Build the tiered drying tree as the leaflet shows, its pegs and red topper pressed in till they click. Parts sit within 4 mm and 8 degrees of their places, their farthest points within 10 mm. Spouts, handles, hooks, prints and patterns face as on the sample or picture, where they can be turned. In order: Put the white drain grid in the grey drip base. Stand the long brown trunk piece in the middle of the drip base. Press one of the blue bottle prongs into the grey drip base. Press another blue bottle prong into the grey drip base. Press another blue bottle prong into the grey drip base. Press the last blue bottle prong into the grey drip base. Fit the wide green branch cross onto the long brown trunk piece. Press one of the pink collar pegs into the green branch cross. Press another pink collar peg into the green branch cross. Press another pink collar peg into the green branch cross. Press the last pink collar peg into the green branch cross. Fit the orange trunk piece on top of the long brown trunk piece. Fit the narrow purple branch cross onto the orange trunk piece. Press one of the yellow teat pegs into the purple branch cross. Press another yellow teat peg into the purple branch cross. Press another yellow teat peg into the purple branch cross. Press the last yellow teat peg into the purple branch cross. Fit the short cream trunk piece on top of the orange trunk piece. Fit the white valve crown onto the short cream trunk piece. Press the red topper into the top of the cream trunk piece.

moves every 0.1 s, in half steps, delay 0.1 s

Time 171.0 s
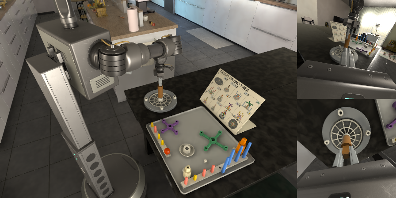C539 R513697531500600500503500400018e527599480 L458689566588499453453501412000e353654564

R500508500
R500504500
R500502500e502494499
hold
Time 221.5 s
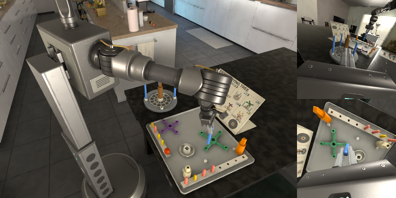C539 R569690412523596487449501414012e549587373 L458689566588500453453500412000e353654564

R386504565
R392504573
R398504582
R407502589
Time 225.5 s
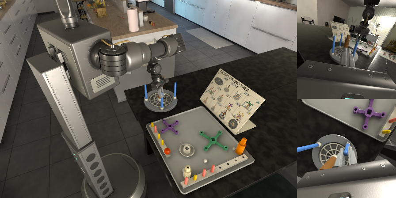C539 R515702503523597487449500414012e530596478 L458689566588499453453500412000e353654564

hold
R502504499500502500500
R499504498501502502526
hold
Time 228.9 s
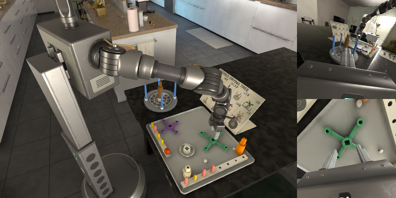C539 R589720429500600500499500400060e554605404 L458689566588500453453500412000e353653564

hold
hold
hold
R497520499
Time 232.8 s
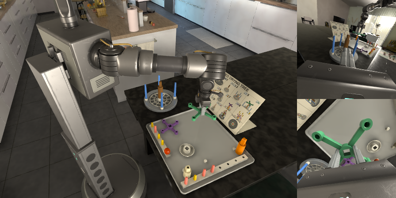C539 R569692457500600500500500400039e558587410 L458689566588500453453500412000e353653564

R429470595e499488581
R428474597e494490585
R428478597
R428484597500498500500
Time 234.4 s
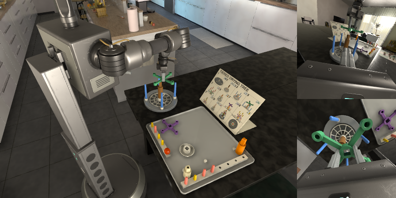C539 R516681529499600499503499400039e532588478 L458689567588500453453500412000e353653564

R490526513
hold
hold
hold
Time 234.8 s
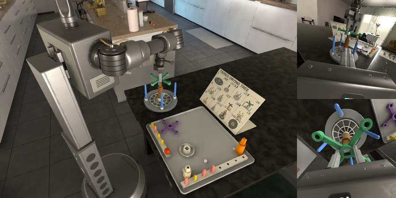C539 R514685532499600499503499400039e529590479 L458689567588500453453500412000e353653564

hold
R500506500
R502516499499500498500
R502522499
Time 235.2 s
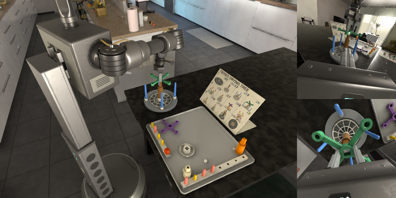C539 R514686532499600499503499400039e529591480 L458689567588499453453500412000e353653564

R502524499
R500534500
R499544498
R499552498502500499500
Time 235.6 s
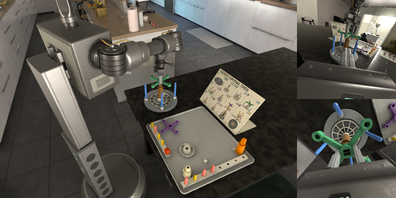C539 R514691532500600499503499400039e528595480 L458689567588500453453500412000e353653564

R501552497
R500536500
hold
hold
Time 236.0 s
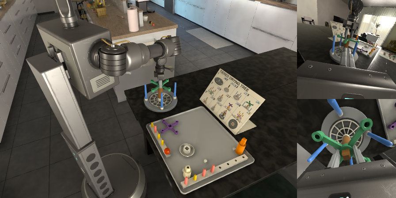C539 R514699531500600500503500400039e526600480 L458689567588500453453500412000e353653564

hold
hold
R500504500501500502521
hold
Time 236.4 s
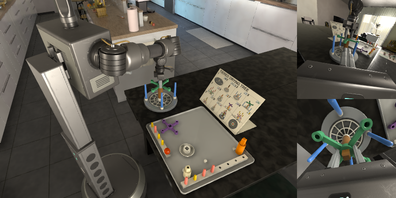C539 R514699531500600500503500400039e526600480 L458689567588500453453500412000e353653564

hold
hold
hold
hold
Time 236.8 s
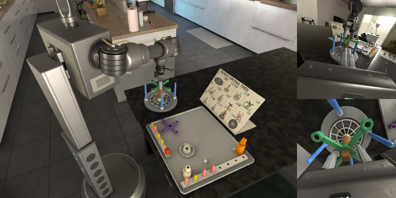C539 R514700532500600500503500400060e526600480 L458689567588500453453500412000e353653564

hold
hold
R501480497 L518502490
R500456496e514464496 L537502480
R499430487 L559502469
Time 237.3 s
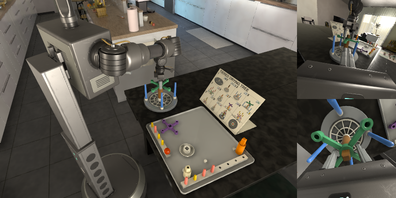C539 R514698531500600500503500400060e528598480 L459689566588499453453500412000e355654563

R498420475500500500479 L566502466
R495424457 L572504464
R492438438500502500500 L573504461
R486464415 L573504463
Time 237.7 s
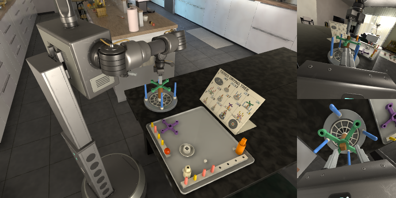C539 R513684526500600500503500400039e535588474 L472690559588499453453500412000e365658560

R484486400 L571504462
R484506390498502501500 L572504464
R485522385e540514436 L572502464
R484534388498502501500 L572504464
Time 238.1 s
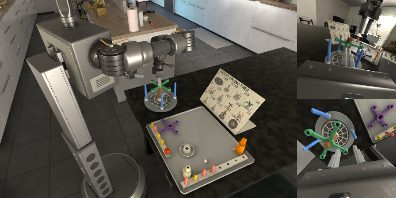C539 R510681510500600500502500400039e542588464 L484690553588499453453500412000e372660558

R482542390 L568502465
R482544390500502500500 L560502468
R482548390 L548500474
R482548390500502500500 L528500484
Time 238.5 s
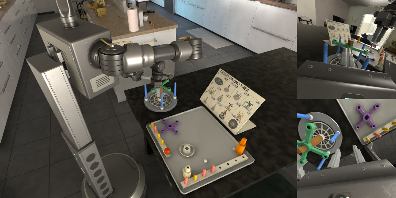C539 R507689487500600500501500400039e549596449 L498691546588499452452500412000e385661554

R482550390498502501500 L510500494
R483548392
R484548394500502500500e509544429
R483550397500502500500
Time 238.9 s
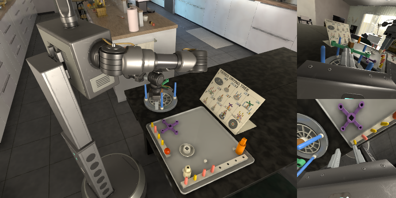C539 R504698466500600500500500400039e552605436 L500691544588500453453500412000e387661554

R484550405
R490548428
R494542455
R499526481
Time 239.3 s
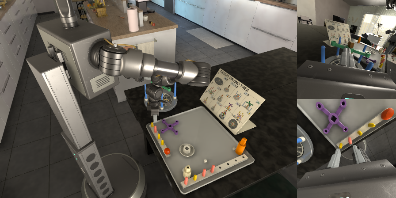C539 R501706451500600500499500400039e552611425 L500691544588500453453500412000e386661554

hold
hold
hold
R500500500
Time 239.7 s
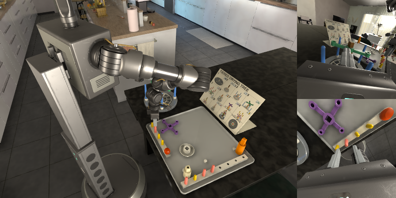C539 R501710448500600500499500400039e551614422 L500691545588500453453500412000e386661554

R500512500
R500532500
R500554500499502498500
R500564500
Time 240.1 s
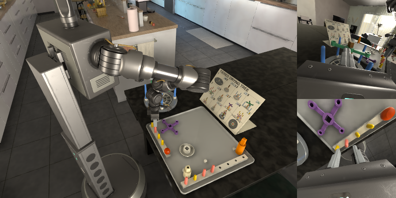C539 R501713448500600500499500400039e550617421 L500691544588500453453500412000e386661554

R500562500
R500548500
R500532500
hold
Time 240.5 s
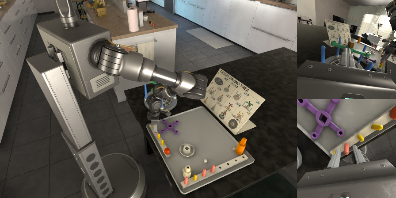C539 R501723448501600499498499400039e548623420 L500691544588500453453500412000e386661554

hold
hold
R500500500500500500461
hold
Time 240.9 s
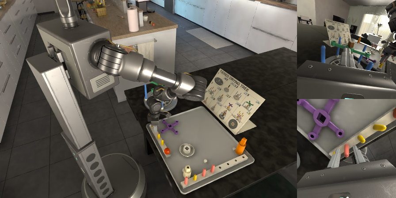C539 R501725449501600500498500400039e547624419 L500691545588500453453500412000e386661554

hold
hold
hold
hold
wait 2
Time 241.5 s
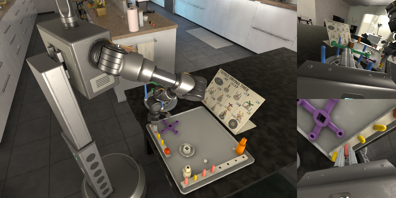C539 R501725448501600500498500400012e547624419 L500691544588500453453500412000e386661554

R500478500
R500456504e514470514
R507432523e519454531
R516422543e520442548
R526422567e520436559
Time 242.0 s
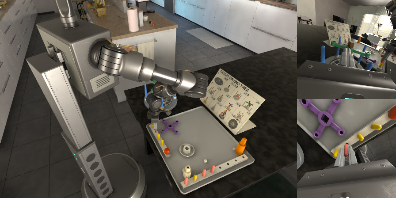C539 R502717451501600500498500400012e550617424 L500691544588500453453500412000e386661554

R532428582e514434566
R536436591
R537440595
R540444596
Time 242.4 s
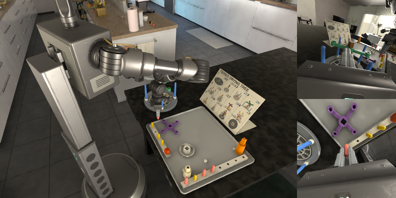C539 R508703466501600500498500400012e552605435 L500691545588499453453500412000e386661554

R540446596
R539446599
R537448599
R539446599e489448552
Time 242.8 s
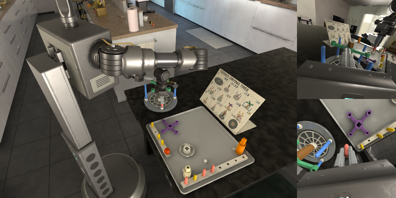C539 R516693484500600499498499400012e551596445 L500691544588500453453500412000e386661554

R538446597
R538448597
R539452599
R537464593
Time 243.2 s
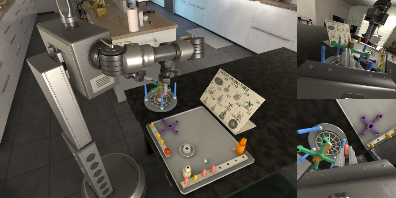C539 R522684500500600499498499400012e548589453 L500691545588500453453500412000e386661554

R531480580
R523504555502500499500
R513520531
R506520510
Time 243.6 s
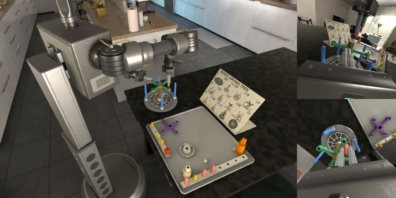C539 R528680516500600499498499400012e543586463 L500691545588500453453500412000e386661554

hold
hold
hold
R498500501
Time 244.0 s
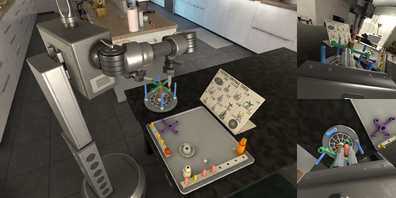C539 R529682517501600500498500400012e542588464 L500691544588500453453500412000e386661554

hold
R500502500
R500508500499500503500 L500502500
R500516500 L499506498
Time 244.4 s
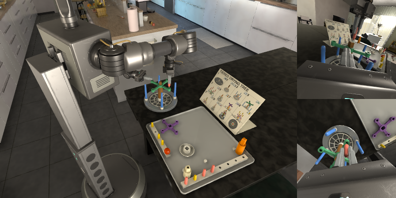C539 R529682517501600500498500400012e542588464 L500691545588500453453500412000e386661554

R500522500 L501508497501500502500
R500524500 L502506499
R500520500 L500506500
R500516500 L500506500501500502500
